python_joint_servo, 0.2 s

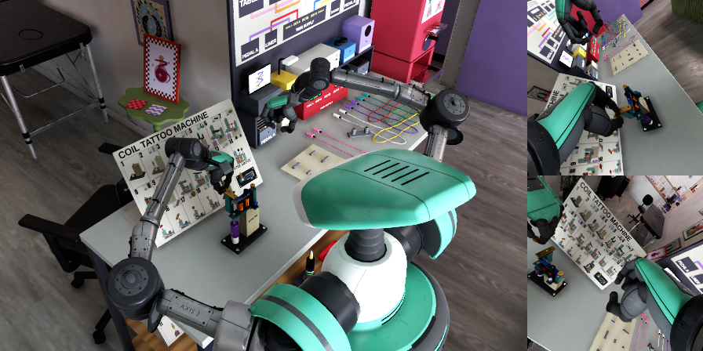R joints -26 112 57 112 99 -72 31, 472 -261 1198, -1 0 -100, 98 18 -1, 7, tips 17 31 106, 18 63 108, 7 44 74, -10 40 66, -22 39 60. L joints 100 28 -77 90 106 -68 -17, 480 -51 1124, 0 -4 -100, -18 98 -4, 3, tips 15 -34 124, 16 -58 125, 7 -45 62, -10 -43 56, -22 -42 51. Torso joints 276. Base. Camera -223 566 1950, 51 -56 -65, -74 -67 0
right.servo_j([-0.450, 1.958, 0.998, 1.953, 1.721, -1.260, 0.548])
right.gripper.move(0.007)
right.move_thumb(0.017, 0.031, 0.106)
right.move_index(0.018, 0.063, 0.108)
right.move_middle(0.007, 0.044, 0.074)
right.move_ring(-0.010, 0.040, 0.066)
right.move_little(-0.022, 0.039, 0.060)
left.servo_j([1.752, 0.481, -1.349, 1.563, 1.858, -1.181, -0.304])
left.gripper.move(0.003)
left.move_thumb(0.015, -0.034, 0.124)
left.move_index(0.016, -0.058, 0.125)
left.move_middle(0.007, -0.045, 0.062)
left.move_ring(-0.010, -0.043, 0.056)
left.move_little(-0.022, -0.042, 0.051)
torso.move(0.276)
base.move(0.000, 0.000, 0.000)

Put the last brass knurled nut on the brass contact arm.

right.servo_j([-0.449, 1.960, 0.999, 1.954, 1.722, -1.261, 0.551])
right.move_thumb(0.017, 0.031, 0.107)
right.move_ring(-0.010, 0.041, 0.065)
left.servo_j([1.759, 0.405, -1.365, 1.475, 1.896, -1.181, -0.389])
left.gripper.move(0.000)
left.move_thumb(0.016, -0.041, 0.122)
left.move_index(0.017, -0.051, 0.123)
left.move_ring(-0.010, -0.044, 0.055)
left.move_little(-0.021, -0.041, 0.052)
